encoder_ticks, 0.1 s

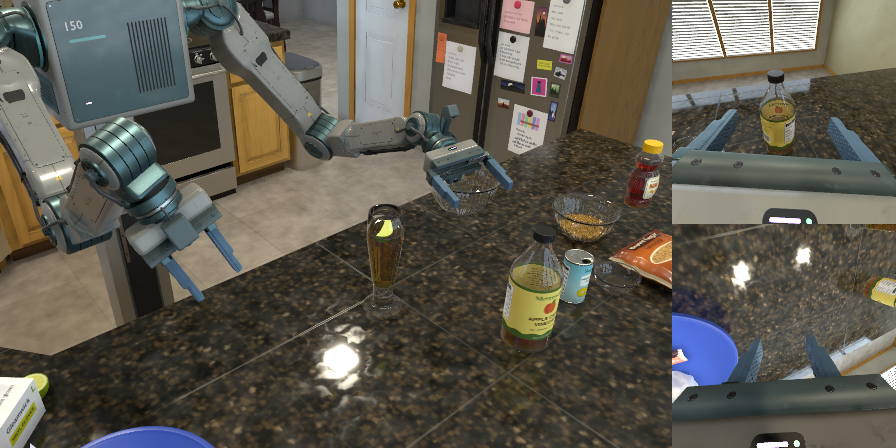R joints 52 -2 78 21 -112 21, 753 -148 298, 27 36 -89, 9 91 40, 53. L joints 23 30 90 -128 40 -26, 765 409 247, 94 -23 -26, -27 -96 -10, 110. Torso joints 915. Camera 1373 -428 771, -67 54 -51, 63 78 -1
2644,2027,2939,2291,774,2285,53,2309,2390,3067,587,2503,1747,110,915

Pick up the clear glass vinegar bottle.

2652,2015,2975,2342,812,2354,53,2367,2300,2994,386,2509,1879,110,915
